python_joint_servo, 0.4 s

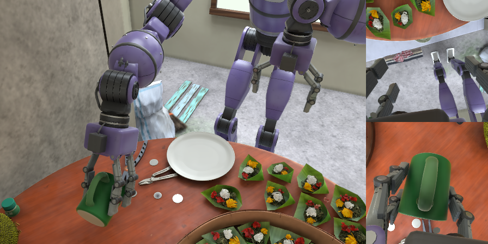R joints 83 26 -24 38 36 -56 15, 885 -147 843, 55 9 -83, 4 -100 -8, 76. L joints 78 66 -51 124 -99 96 -107, 468 140 941, 0 0 -100, 0 -100 0, 128. Torso joints 445. Camera 1179 188 1403, -70 -33 -64, -43 90 1
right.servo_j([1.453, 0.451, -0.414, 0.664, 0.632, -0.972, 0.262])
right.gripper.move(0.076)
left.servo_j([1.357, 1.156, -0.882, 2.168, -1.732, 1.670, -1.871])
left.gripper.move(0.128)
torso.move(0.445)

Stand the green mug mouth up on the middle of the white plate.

right.servo_j([1.456, 0.454, -0.412, 0.675, 0.637, -0.995, 0.266])
right.gripper.move(0.062)
left.servo_j([1.357, 1.156, -0.882, 2.169, -1.733, 1.670, -1.870])
